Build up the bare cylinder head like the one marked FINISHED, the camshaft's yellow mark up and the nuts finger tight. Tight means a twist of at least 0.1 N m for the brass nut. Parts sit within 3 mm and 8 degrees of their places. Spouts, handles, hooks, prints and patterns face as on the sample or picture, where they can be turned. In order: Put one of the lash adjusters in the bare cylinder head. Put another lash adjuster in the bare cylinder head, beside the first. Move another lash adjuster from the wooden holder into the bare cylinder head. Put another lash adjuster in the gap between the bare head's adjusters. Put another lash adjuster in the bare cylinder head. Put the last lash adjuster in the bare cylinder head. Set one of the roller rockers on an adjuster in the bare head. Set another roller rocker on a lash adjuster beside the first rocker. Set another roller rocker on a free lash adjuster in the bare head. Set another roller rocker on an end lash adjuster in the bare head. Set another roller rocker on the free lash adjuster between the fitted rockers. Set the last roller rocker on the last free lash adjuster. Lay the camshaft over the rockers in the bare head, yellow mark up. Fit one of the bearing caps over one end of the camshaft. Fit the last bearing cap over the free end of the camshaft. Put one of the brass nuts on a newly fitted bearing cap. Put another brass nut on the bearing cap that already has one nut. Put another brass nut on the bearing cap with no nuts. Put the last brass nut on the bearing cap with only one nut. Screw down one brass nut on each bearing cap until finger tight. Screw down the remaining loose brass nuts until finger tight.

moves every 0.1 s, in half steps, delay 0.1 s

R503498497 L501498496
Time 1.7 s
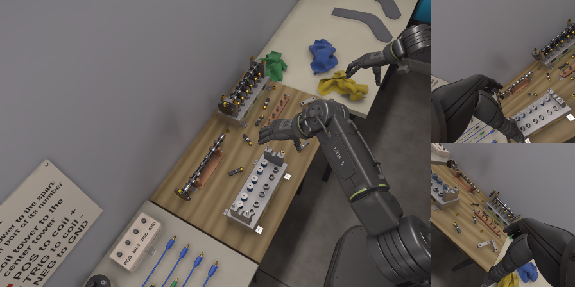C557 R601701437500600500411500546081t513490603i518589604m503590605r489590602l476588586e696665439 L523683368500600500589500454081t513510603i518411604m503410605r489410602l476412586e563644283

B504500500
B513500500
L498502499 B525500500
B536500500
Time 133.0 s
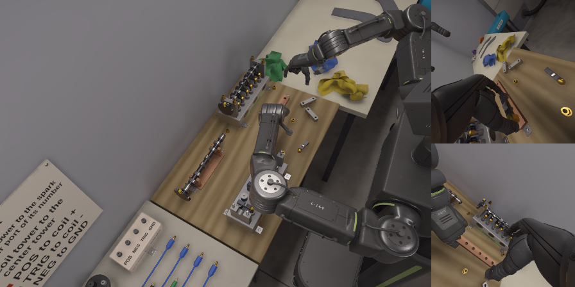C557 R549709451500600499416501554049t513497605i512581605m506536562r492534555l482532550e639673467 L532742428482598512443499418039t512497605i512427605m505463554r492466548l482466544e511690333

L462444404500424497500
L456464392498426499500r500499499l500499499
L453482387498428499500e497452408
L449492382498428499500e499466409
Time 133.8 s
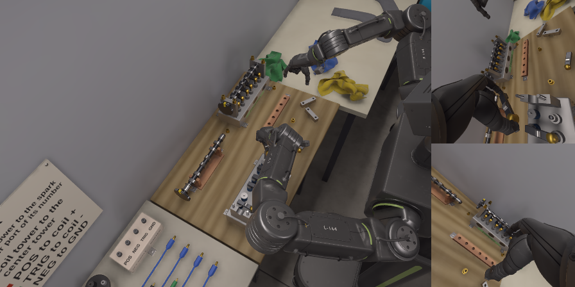C557 R549709451500600499416501554049t513497605i512581605m506536562r492534555l482532550e639673467 L516730393480598496524501403040t512497605i512427605m505462553r491465547l482465542e510670301

L448508380497430500500e512492428
L450524384497428500500e509502438
L452540391497428500500e505514450
L459554405497434500500e500520469
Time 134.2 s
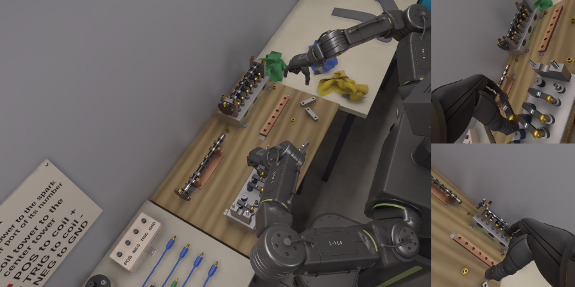C557 R549709451500600499416501554049t513497605i512581605m506536562r492534555l482532550e639673467 L507732372484598488561501421040t512497605i512427605m505462553r491465547l482465542e511669287

L466564421497446500500e497520482
L478562448497464500500e493520497
L489554473
L496534489
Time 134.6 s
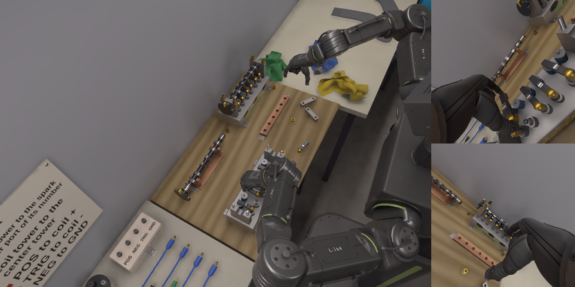C557 R548709451500600499416501554049t513497605i512581605m506536562r492534555l482532550e639673467 L501742358489598483584500445040t512497605i512427605m505462553r491465547l482465542e511672282

hold
hold
hold
hold
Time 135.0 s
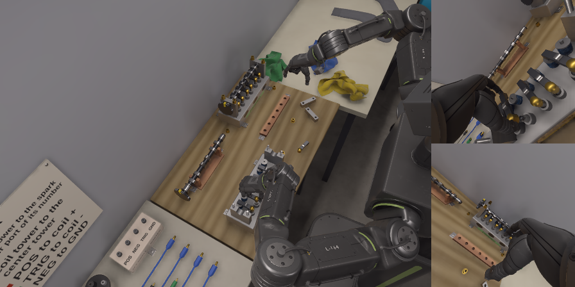C557 R548709451500600499416501554049t513497605i512581605m506536562r492534555l482532550e639673467 L501746357489598482585500448040t512497605i512427605m505462553r491465547l482465542e510674283

hold
Lt499481499i502519499r500499500
L503500500
hold
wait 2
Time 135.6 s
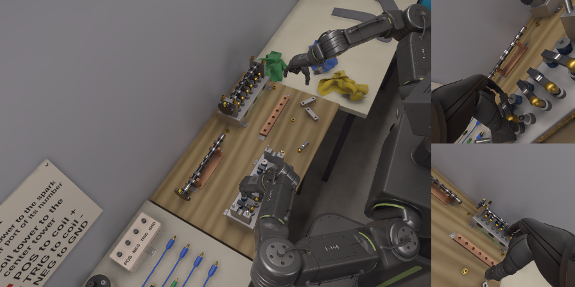C557 R548709451500600499416501554049t513497605i512581605m506536562r492534555l482532550e639673467 L501746357489598482585500448040t511497605i513427606m505462553r492464547l482465542e510674284

L500502500503498500500
L500506500504496498500t502481499
L500508500504494498500
L502508501504494498500
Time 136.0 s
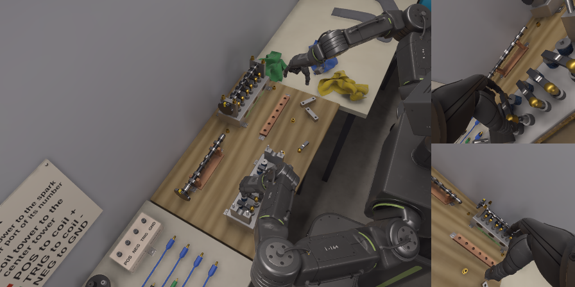C557 R548709451500600499416501554049t513497605i512581605m506536562r492534555l482532550e639673467 L501747358490598483586500449040t511497605i513427606m505462553r492464547l482465542e510675284

L503508500
L503508500503496500500
L501508498
L501508498t503481499
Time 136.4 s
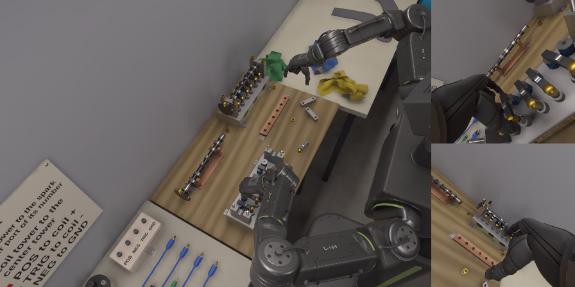C557 R548709451500600499416501554049t513497605i512581605m506536562r492534555l482532550e639673467 L501749358491598484587500451040t511497605i513427606m505462553r492464547l482465542e510676284

L501510498
L501510498
hold
hold
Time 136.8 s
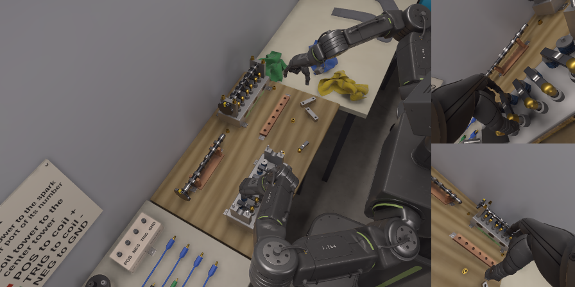C557 R548709451500600499416501554049t513497605i512581605m506536562r492534555l482532550e639673467 L501750358491598485587500452040t513497605i513427606m505462553r492464547l482465542e509677285

hold
L501502498t500491500i500510500
Lt500501500i500501500
L501502498i500499500
Lt500501500i500498500
Lt500501500i500498500
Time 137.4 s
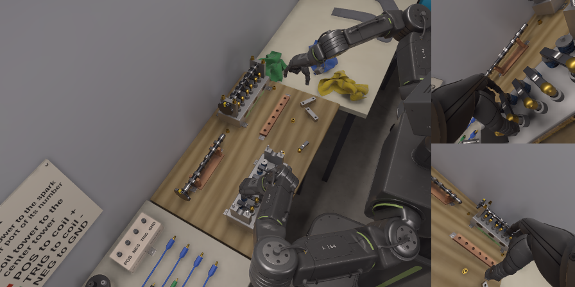C557 R549709451500600499416501554049t513497605i512581605m506536562r492534555l482532550e639673467 L501751358491598485587500452042t512499605i513426605m505462553r492464547l482465542e509678285

L501496498t500502500i500497500
L501482498t500507500i500492500m500501503r500501503l500501503
L503466500500504500500t500505500m500500505l500501502
L512452510501518498500m500500505r500502506l501502505e511472486
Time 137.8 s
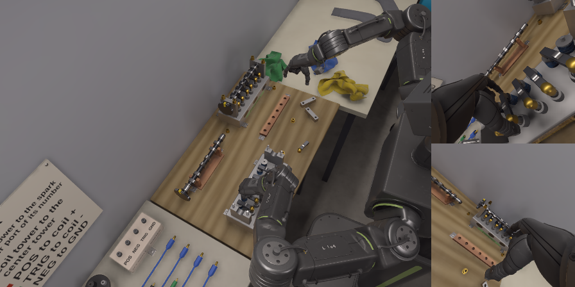C557 R548709451500600499416501554049t513497605i512581605m506536562r492534555l482532550e639673467 L501750358491598485587500452047t512501605i512421606m505462554r492464547l482465543e509677284

L528442525503534497500t500501500m500500505l500501502
L549440550505550497500m500501504r500500503l501502503
L569442571505560497500m500501504r500500502l501501502
L579448587505568497500r500500502l501501502e503470538
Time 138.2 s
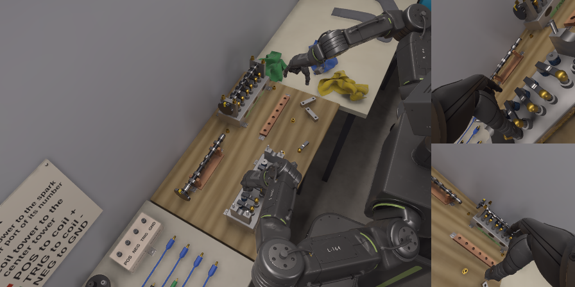C557 R548709451500600499416501554049t513497605i512581605m506536562r492534555l482532550e639673467 L505741362490599487578500438053t512506605i512416605m505463560r492466553l482467547e511673283

L585454592505570494500e502470551
L588460597503572493500l500500501e501474560
L591468597503572493500r500500501e499482568
L593482598503572493500e497494580
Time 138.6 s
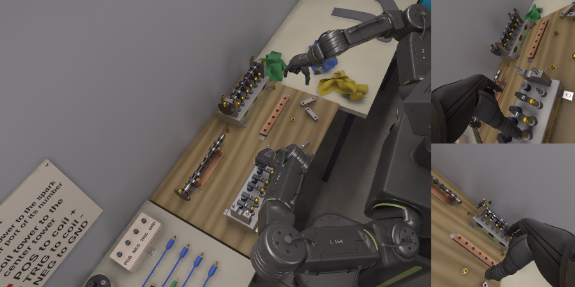C557 R548709451500600499416501554049t513497605i512581605m506536562r492534555l482532550e639673467 L518733378489599494547500412053t512506605i513416605m505464562r492466555l482468549e512667291

L592496600503572493500l500500501e495504589
L590514599503574493500e495520599
L587534596502576491500e494536603
L580560588502576491500e492560602
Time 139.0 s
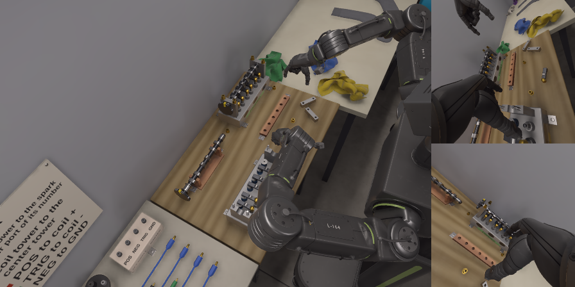C557 R549709451500600499416501554049t513497605i512581605m506536562r492534555l482532550e639673467 L534732395491600498506499400053t512506605i513416605m505464562r492466555l482468550e511667306

L574578580500574490500e492582599
L567594573500572490500e496602597
L562600566499570492500
L556596558501564493500
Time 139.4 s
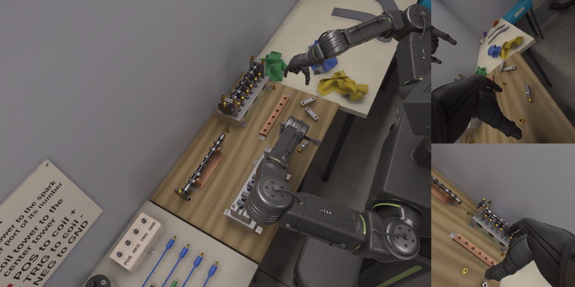C557 R549709451500600499416501554049t513497605i512581605m506536562r492534555l482532550e639673467 L547743410496600500463499407053t512506605i513416605m505464562r492466556l482468550e510678323

L548584549499556494500
L538566536501542496500
L527546524500530497500
L514524511
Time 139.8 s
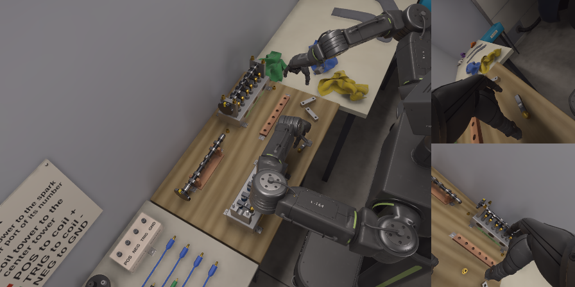C557 R549709451500600499416501554049t513497605i512581605m506536562r492534555l482532550e639673467 L555758420500600500433500425053t512506605i513416605m505464562r492466556l482468550e513697336

L507510503
hold
hold
hold
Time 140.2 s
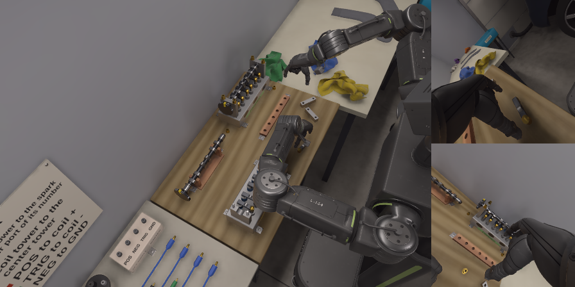C557 R549709451500600499416501554049t513497605i512581605m506536562r492534555l482532550e639673467 L557762421500600500428500430053t512506605i513416605m505464562r492466556l482468550e514701339

L502512494
L505524491
L506534489
L506534489502500501500e502514501
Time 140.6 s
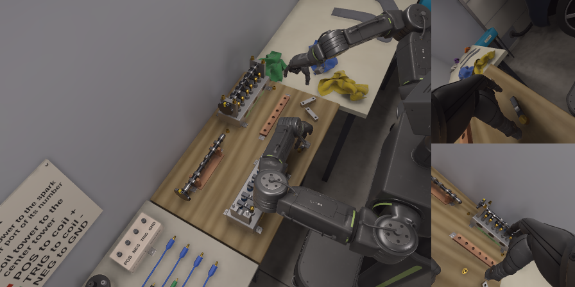C557 R549709451500600499416501554049t513497605i512581605m506536562r492534555l482532550e639673467 L557764421500600500429500430053t512506605i513416605m505464562r492466556l482468550e514702339

L505532491e503512505
L505530494
L504526495
L501524496
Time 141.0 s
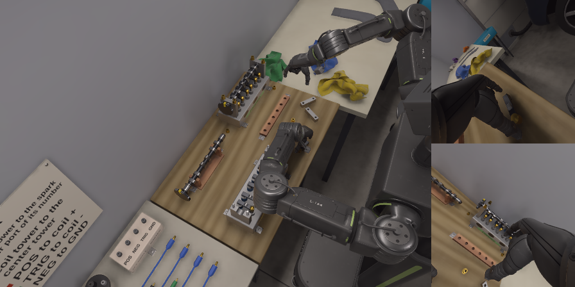C557 R549709451500600499416501554049t513497605i512581605m506536562r492534555l482532550e639673467 L558770420500600500428500430053t512506605i513416605m505464562r492466556l482468550e514704339

hold
L500506497
hold
hold
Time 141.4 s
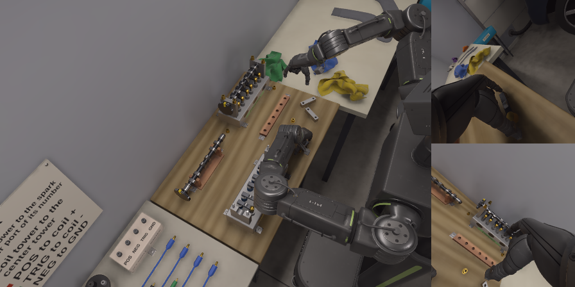C557 R549709451500600499416501554049t513497605i512581605m506536562r492534555l482532550e639673467 L558773420500600500429500430053t512506605i513416605m505464562r492466556l482468550e515706339

hold
Lt500496500i500504500
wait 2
Lt500497500i500503500
Lt500496500i500504500
hold
Lt500497500i500503500
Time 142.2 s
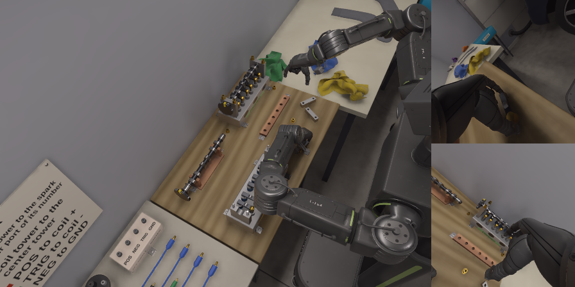C557 R549709451500600499416501554049t513497605i512581605m506536562r492534555l482532550e639673467 L558773420500600500428500430043t512499605i513423606m505464562r492466556l482468550e515706339

Lt500497500i500503500
Lt500497500i500500499
Li500502500
Lt501491500i501510500m500500498r500500498l500499499
Lt501485500i501518500m500500497l501500498
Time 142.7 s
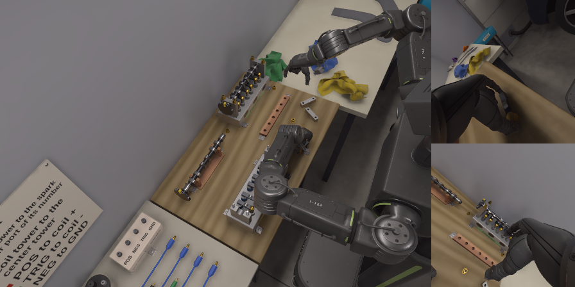C557 R549709451500600499416501554049t513497605i512581605m506536562r492534555l482532550e639673467 L558773420500600500428500430041t512497605i513424605m505464562r492466555l482468550e515706339

L503492497t501483500i501519500r500500497
L503480497500498500500t501481499i501520499m500500497l501500498
L498462496500488500500i501519499m500500497r500500498l501500498
L492440491500474500500i501518498r500500498
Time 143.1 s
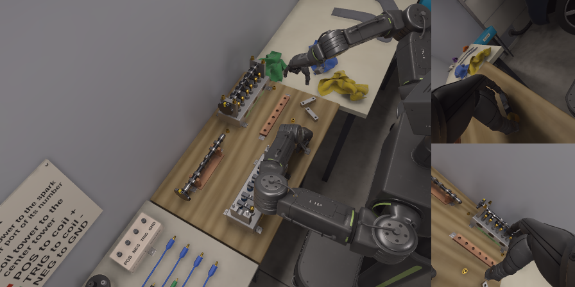C557 R549709451500600499416501554049t513497605i512581605m506536562r492534555l482532550e639673467 L558771420500600500429500430039t512496605i513427606m505463559r492466553l483467548e515706339

L486418486500458500500m500500497r500500498l500500498e486410476
L481398482500444500500e491380470
L479386478500436500500m500500497r500500498l500500498e499368466
L476378475500432500500e507372459
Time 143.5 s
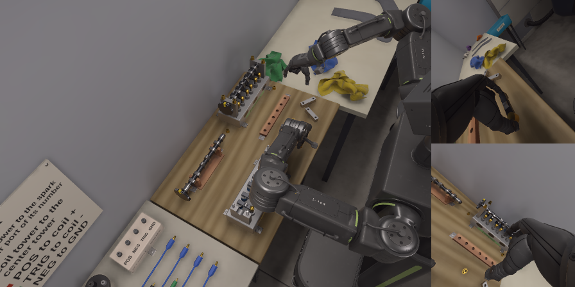C557 R548709451500600499416501554049t513497605i512581605m506536562r492534555l482532550e639673467 L555757418499600500449500414039t513496605i512426605m505463555r492466551l483467545e513692335

L473380473501430498500e512384453
L464386468501428498500t500481499m500499499r500499498l500499499e516398449
L455398461501426498500
L442414451498424499500
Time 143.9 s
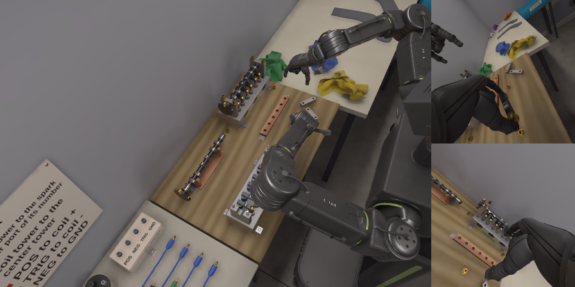C557 R549709451500600499416501554049t513497605i512581605m506536562r492534555l482532550e639673467 L550737413500600501488501401039t513496605i512426605m505463554r492466549l482467544e514671328

L430438441498424499500
L417460430500424500500
L408480423500426500500e500474430
L402492421500428500500m500500499r499499499l500499499e499484432
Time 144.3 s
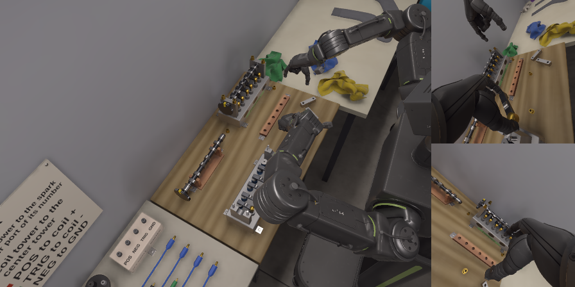C557 R549709451500600499416501554049t513497605i512581605m506536562r492534555l482532550e639673467 L537726403500600501533501406039t512496605i512427605m505462553r492466548l482466544e516661316

L410514427498428499500e498494455
L429544442498426499500
L455572461497430500500
L476592478497438500500
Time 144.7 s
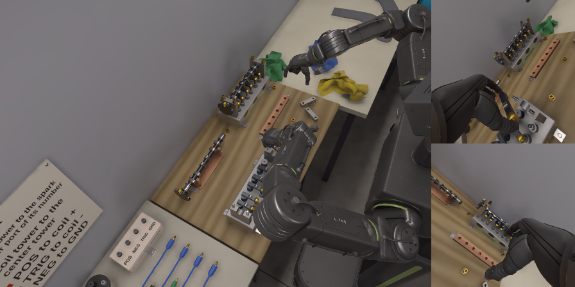C557 R549709451500600499416501554049t513497605i512581605m506536562r492534555l482532550e639673467 L523730392500600501569501428039t512496605i512426605m505463552r491465547l482465543e515659307

L492590491499454502500
L498576496
L501550496e495526529
L501526496
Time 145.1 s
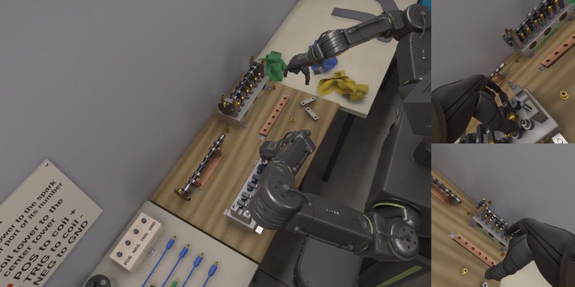C557 R548709452500600499416501554049t513497605i512581605m506536562r492534555l482532550e639673467 L521744391500600500585500447039t512496605i512426605m505463552r491465547l482465543e513666315

hold
L503502497
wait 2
L501504498500500497500
L501508498
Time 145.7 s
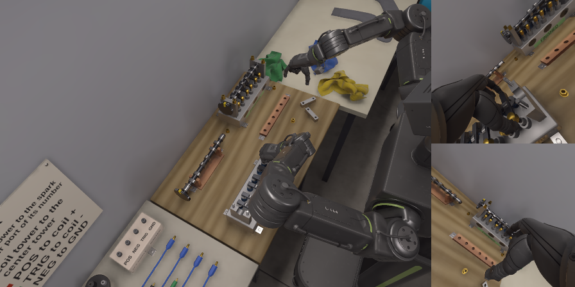C557 R549709451500600499416501554049t513497605i512581605m506536562r492534555l482532550e639673467 L521746391500600500585501447039t512496605i512426605m505463552r491465547l482465543e513667317

L501510496501500496500
L501510496
L501510496
L500510497
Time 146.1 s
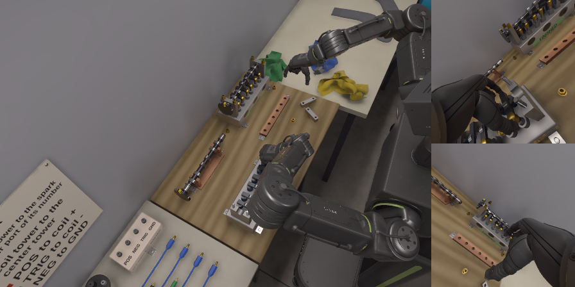C557 R549709451500600499416501554049t513497605i512581605m506536562r492534555l482532550e639673467 L521748391502600500585499447039t512496605i512426605m505463552r491465547l482465543e512668317

L501512498
L501512498
hold
hold
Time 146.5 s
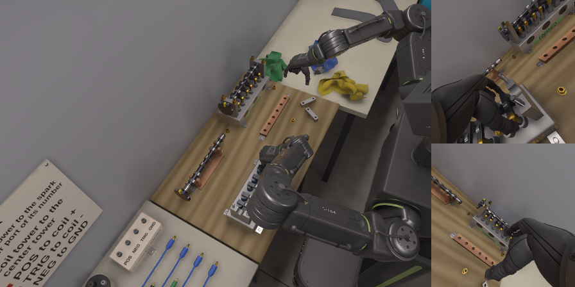C557 R549709451500600499416501554049t513497605i512581605m506536562r492534555l482532550e639673467 L521750391502600501585499447039t512496605i512426605m505463552r491465547l482465543e511670317

L501500496
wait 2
L500502497t500490500i501510500
Lt499500500i500500501
Lt500501500i500499500
Lt500502500i500499500
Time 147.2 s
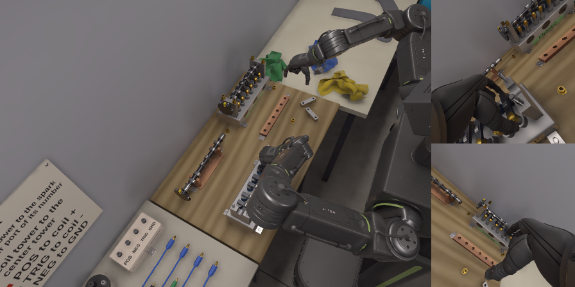C557 R549709451500600499416501554049t513497605i512581605m506536562r492534555l482532550e639673467 L521751391502600501585499447041t512497605i512425606m505463552r491465547l482465543e511670317

L501500498t500502500i500498499
L503496497t500502500i500497500
L503484497t500505500i500494500m500501504r500500502l500500502
L500470497t500503500m500500505r500501503l500501502
L488458498t501502500m500500505r501502504l500502505
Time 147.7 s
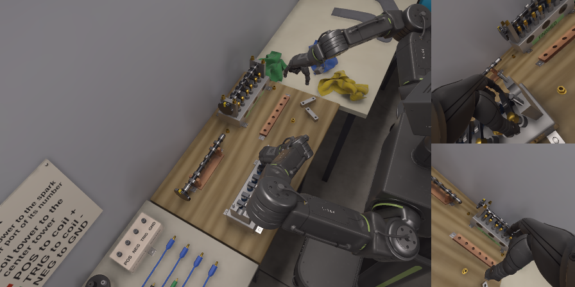C557 R548709451500600499416501554049t513497605i512581605m506536562r492534555l482532550e639673467 L521750390502600501585499447046t512501605i512421605m505463553r491465547l482465543e511670317

L477454497m500500505r500501505l500501503e508472478
L478464498m500500505
Ll501500501
Lr500500502l501500501
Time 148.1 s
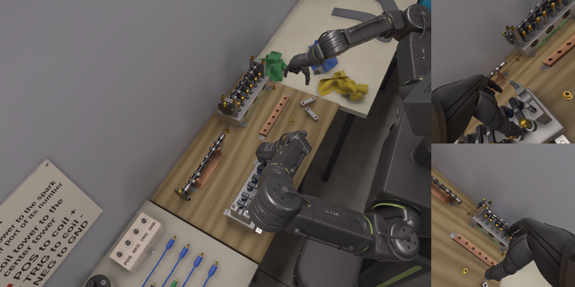C557 R549709451500600499416501554049t513497605i512581605m506536562r492534555l482532550e639673467 L518743390502600501585499447049t513502605i512418605m505463560r492466553l482467547e512666314

Lm500500501
Lr500500502l500500501
Ll500500501
L480496496t500495500i500506500l500500502
L440490498t500490500i500511500
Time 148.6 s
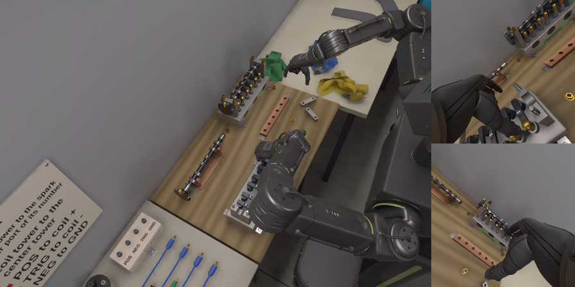C557 R549709451500600499416501554049t513497605i512581605m506536562r492534555l482532550e639673467 L518743391502600501585499447049t513502605i512418605m505463562r492466555l482467549e513665313

L403486499t500489500i500512500
L382484500t500490500i500512500e491512470
L375486499t500492500i500505500e492514478
L373490498500500503500t500498500i500505500e491518485
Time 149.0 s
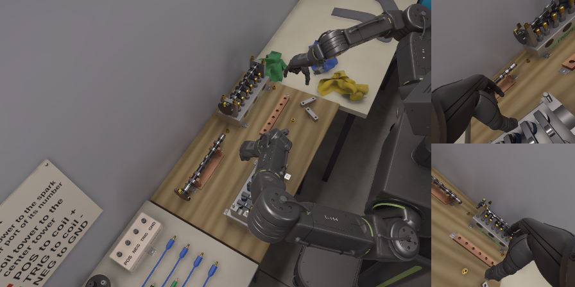C557 R548709451500600499416501554049t513497605i512581605m506536562r492534555l482532550e639673467 L501741391502600500585498447030t513491605i512433605m505463562r491466556l482467550e511667309

L375496499t500499500i500502500e489524494
L375504499t500498500
L376516497500498503500t500490498i501511498m500500499r500500499l500500499
L378528499t500499500i500501500m500500501l501500500
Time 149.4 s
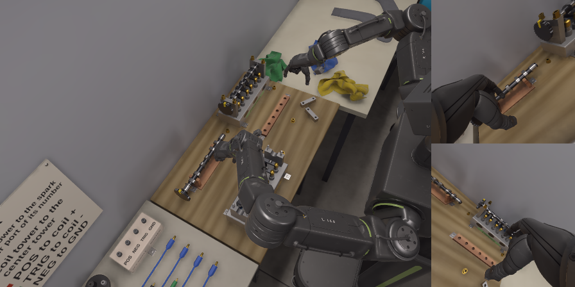C557 R549709451500600499416501554049t513497605i512581605m506536562r492534555l482532550e639673467 L480740391502600500585498447026t513488605i512435605m505463562r491466556l482467550e510670307

L386538498t499500500i500498500
L400542499t500503501m500500501
L422540498500500503500t500501500e494546533
L443530497
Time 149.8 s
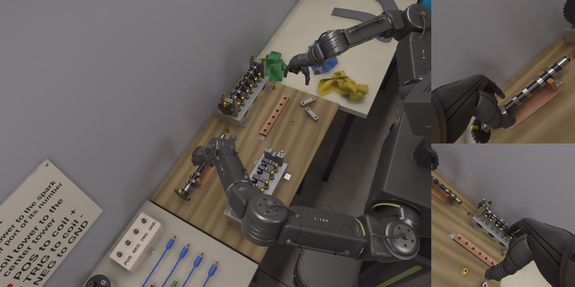C557 R548709451500600499416501554049t513497605i512581605m506536562r492534555l482532550e639673467 L460747391502600500585498448024t512486605i513436605m505463563r492466555l483467550e507679311

L464520499
hold
hold
L500498497
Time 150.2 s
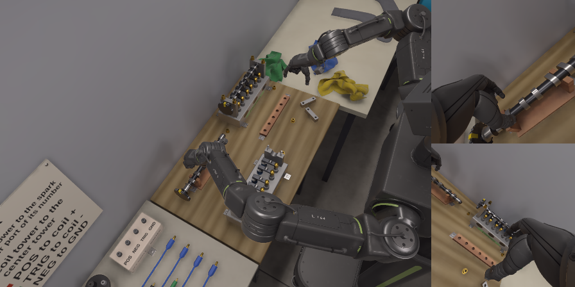C557 R549709451500600499416501554049t513497605i512581605m506536562r492534555l482532550e639673467 L454750391501600500585499448024t512486605i513435605m505463563r492466555l483467550e507684314

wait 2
L503512503
L507524508
L508534509
L508534509498500499500
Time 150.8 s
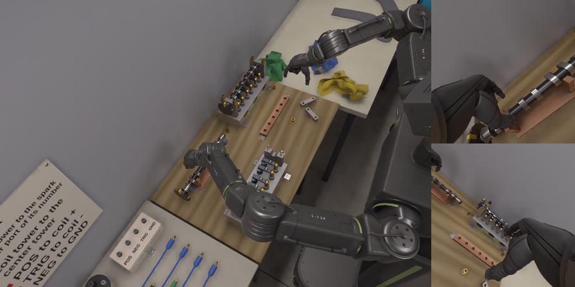C557 R549709451500600499416501554049t513497605i512581605m506536562r492534555l482532550e639673467 L454752392501600500585499448024t512486605i513435605m505463563r492466555l483467550e507685315

L506532505
L504528501
L504526498
L503522497
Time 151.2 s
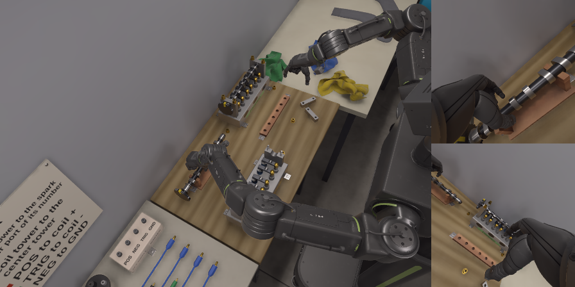C557 R549709451500600499416501554049t513497605i512581605m506536562r492534555l482532550e639673467 L455758393501600499585498448024t512486605i513435605m505463563r492466555l483467550e507689317

hold
L501506498
hold
hold
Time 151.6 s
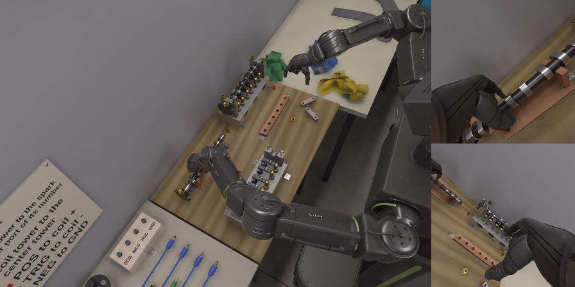C557 R548709451500600499416501554049t513497605i512581605m506536562r492534555l482532550e639673467 L455761393501600499585498448024t512486605i513435605m505463563r492466555l483467550e507690318

hold
Lt500494500i500505500
hold
hold
Lt500495500i500505500
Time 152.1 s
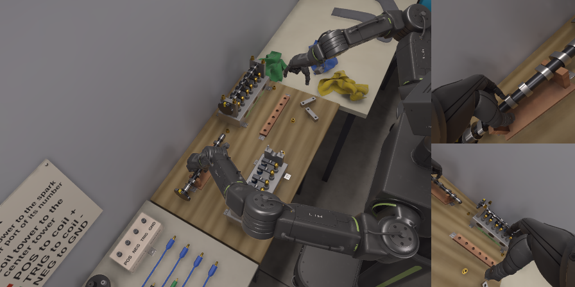C557 R549709451500600499416501554049t513497605i512581605m506536562r492534555l482532550e639673467 L455761394501600499585498448018t513481605i513439605m505463563r492466555l483467550e507690318

Lt500496500
Lt500496500i500505500
Lt500496500i500505500
Lt500496500i500505500
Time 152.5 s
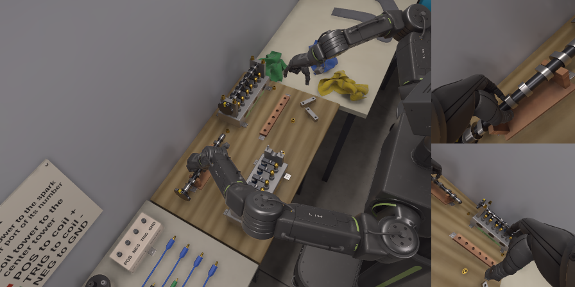C557 R549709451500600499416501554049t513497605i512581605m506536562r492534555l482532550e639673467 L455761394501600499585498448011t513477605i513444605m505463563r492466555l483467550e507690318

Lt500495500i500505500
Lt500501500i501505500
Lt501491497i502509497m500500499
Lt503474489i505524489m500500497r500500498l500500498
L503500497t506460477i508536476
